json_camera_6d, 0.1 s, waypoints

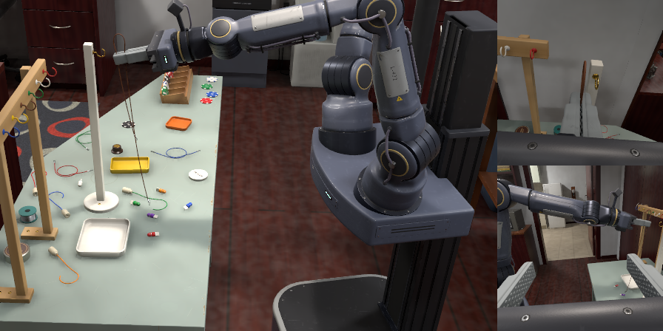R 17 -459 1669, -7 57 -82, -100 -9 2, 110. L -267 -224 1380, -98 16 13, 3 -53 85, 1. Camera 924, 5 -85 -52
{"right": {"position": [0.017, -0.459, 1.669], "rotation": [0.065, -0.814, -0.577, -0.995, -0.095, 0.023], "gripper": 0.110}, "left": {"position": [-0.267, -0.224, 1.380], "rotation": [-0.205, -0.834, -0.512, 0.031, -0.529, 0.848], "gripper": 0.001}}

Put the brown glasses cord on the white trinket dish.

{"right": {"position": [0.017, -0.459, 1.669], "rotation": [0.066, -0.814, -0.577, -0.995, -0.096, 0.022], "gripper": 0.110}, "left": {"position": [-0.270, -0.224, 1.356], "rotation": [-0.260, -0.819, -0.512, 0.076, -0.546, 0.834], "gripper": 0.000}}
